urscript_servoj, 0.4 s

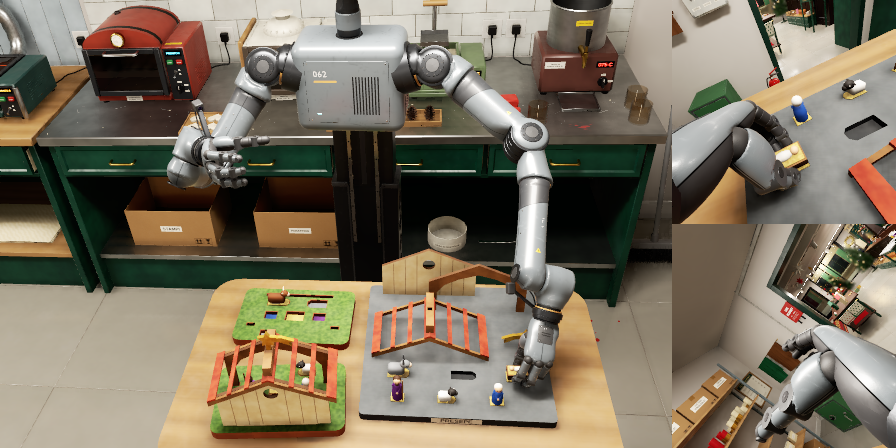R joints 27 31 0 99 -85 35 -137, 615 -105 603, 12 98 17, 98 -15 13, 96, tips 17 -13 122, 29 106 123, 6 107 125, -18 107 121. L joints 33 59 -54 60 99 -24 -5, 622 443 42, 2 -29 -96, -100 -5 0, 28, tips 17 -20 124, 25 -65 124, 6 -65 125, -13 -40 67. Torso joints 870. Base. Camera 1660 284 1251, -78 -18 -60, -17 98 -7
servoj([0.4731, 0.5360, 0.0012, 1.7333, -1.4750, 0.6126, -2.3994]) # right
rq_move(0) # right
set_thumb([0.017, -0.013, 0.122]) # right
set_index([0.029, 0.106, 0.123]) # right
set_middle([0.006, 0.107, 0.125]) # right
set_ring([-0.018, 0.107, 0.121]) # right
servoj([0.5680, 1.0273, -0.9419, 1.0551, 1.7337, -0.4225, -0.0816]) # left
rq_move(180) # left
set_thumb([0.017, -0.020, 0.124]) # left
set_index([0.025, -0.065, 0.124]) # left
set_middle([0.006, -0.065, 0.125]) # left
set_ring([-0.013, -0.040, 0.067]) # left
set_torso([0.870])
set_base([0.000, 0.000, 0.0000])

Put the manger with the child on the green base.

rq_move(225) # left
set_thumb([0.018, -0.031, 0.122]) # left
set_index([0.025, -0.062, 0.124]) # left
set_middle([0.006, -0.058, 0.123]) # left
set_ring([-0.013, -0.040, 0.064]) # left
